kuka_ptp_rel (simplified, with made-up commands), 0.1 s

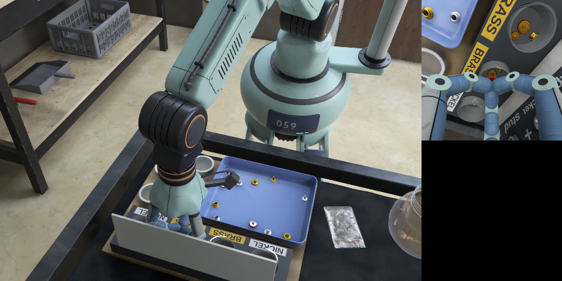R joints 21 36 74 5 59 -13, 550 -209 57, 0 0 -100, 99 -16 0, 0, tips 0 -8 131, 7 4 131, -6 4 131. Torso joints 105. Base. Camera 982 -84 668, -74 -12 -66, -16 99 0

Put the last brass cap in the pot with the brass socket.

PTP_REL {A1 -0.08, A2 -0.49, A3 0.68, A4 0.24, A5 -0.07, A6 -0.57}
GRIP(10.2)
SET_thumb({thumb_x 0.0, thumb_y -3.3, thumb_z 0.7})
SET_index({index_x 2.8, index_y 1.7, index_z 0.7})
SET_middle({middle_x -2.8, middle_y 1.7, middle_z 0.7})
